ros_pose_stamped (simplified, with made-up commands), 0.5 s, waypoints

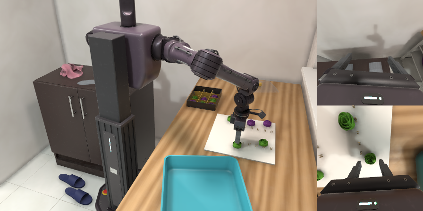R 116 -556 64, 0 0 -100, -98 -17 0, 54. L 571 345 234, 73 18 -66, 8 -98 -18, 110. Base. Camera -956 -776 809, 75 46 -48, 51 -86 -2
right_pose: {position: {x: 0.1159, y: -0.5563, z: 0.0640}, orientation: {x: -0.766, y: 0.643, z: -0.001, w: 0.002}}
right_gripper: {position: 0.0537}
left_pose: {position: {x: 0.5706, y: 0.3445, z: 0.2335}, orientation: {x: -0.911, y: 0.001, z: -0.402, w: 0.098}}
left_gripper: {position: 0.1100}
base: {forward: 0.0000, left: 0.0000, turn_left: 0.000}

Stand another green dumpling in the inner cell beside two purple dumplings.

right_pose: {position: {x: 0.1160, y: -0.5571, z: 0.0301}, orientation: {x: -0.766, y: 0.643, z: -0.001, w: 0.002}}
right_gripper: {position: 0.0507}
left_pose: {position: {x: 0.5708, y: 0.3441, z: 0.2336}, orientation: {x: -0.911, y: 0.001, z: -0.402, w: 0.098}}
